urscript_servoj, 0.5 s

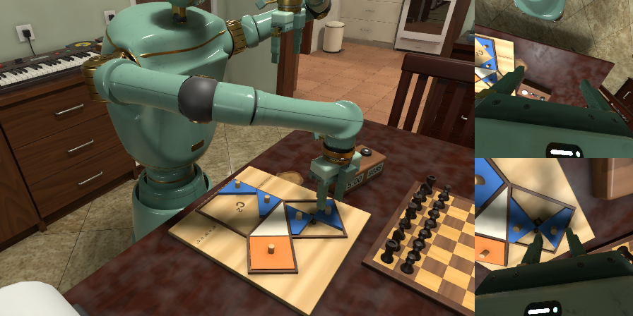R joints 112 5 -111 52 -99 92 -142, 651 -59 66, 0 0 -100, 35 94 0, 45. L joints 128 51 -70 127 -108 140 -148, 358 202 302, 0 0 -100, 0 100 0, 110. Torso joints 190. Base. Camera 869 -689 592, -52 66 -54, 79 61 -1
servoj([1.9486, 0.0788, -1.9457, 0.9134, -1.7357, 1.6068, -2.4861]) # right
rq_move(150) # right
servoj([2.2391, 0.8876, -1.2172, 2.2248, -1.8831, 2.4486, -2.5907]) # left
rq_move(0) # left
set_torso([0.190])
set_base([0.000, 0.000, 0.0000])

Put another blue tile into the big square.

servoj([1.9071, 0.0740, -1.9495, 0.9040, -1.7454, 1.5680, -2.4684]) # right
rq_move(189) # right
set_base([0.000, 0.000, 0.0002])
